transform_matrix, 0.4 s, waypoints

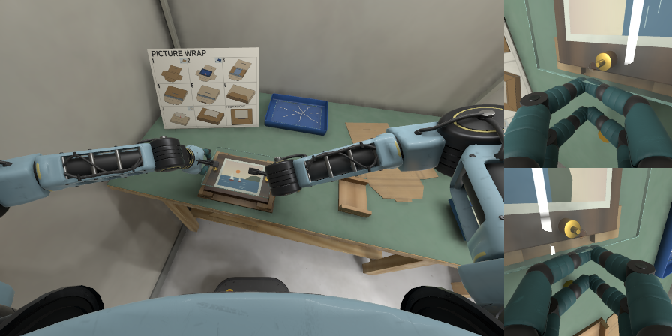R 452 -94 61, 54 -13 -83, 81 -19 55, 0, tips 18 -2 130, 19 6 131, -19 5 131, -19 -4 131. L 512 169 61, 54 -12 -84, -81 19 -55, 0, tips 18 2 129, 19 -7 131, -19 -5 131, -19 4 131. Base. Head 0 55. Camera 126 1 581, 57 0 -82, 0 -100 0
right matrix: 0.227 0.813 0.535 0.452 0.974 -0.187 -0.129 -0.094 -0.005 0.551 -0.835 0.061; gripper: 0.000; thumb: 0.018 -0.002 0.130; index: 0.019 0.006 0.131; middle: -0.019 0.005 0.131; ring: -0.019 -0.004 0.131
left matrix: -0.228 -0.813 0.536 0.512 -0.974 0.190 -0.125 0.169 0.000 -0.550 -0.835 0.061; gripper: 0.000; thumb: 0.018 0.002 0.129; index: 0.019 -0.007 0.131; middle: -0.019 -0.005 0.131; ring: -0.019 0.004 0.131
base: 0.000 0.000 0.000
head: 0.001 0.961

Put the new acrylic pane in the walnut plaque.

right matrix: 0.230 0.812 0.537 0.453 0.973 -0.191 -0.127 -0.090 -0.001 0.551 -0.834 0.051; thumb: 0.019 0.027 0.107; index: 0.019 -0.037 0.091; middle: -0.019 -0.037 0.091; ring: -0.019 0.038 0.090
left matrix: -0.228 -0.819 0.527 0.511 -0.974 0.190 -0.125 0.166 0.002 -0.542 -0.840 0.050; thumb: 0.018 -0.027 0.107; index: 0.019 0.036 0.091; middle: -0.019 0.039 0.089; ring: -0.019 -0.038 0.089
base: 0.000 0.000 0.001
head: 0.002 0.959
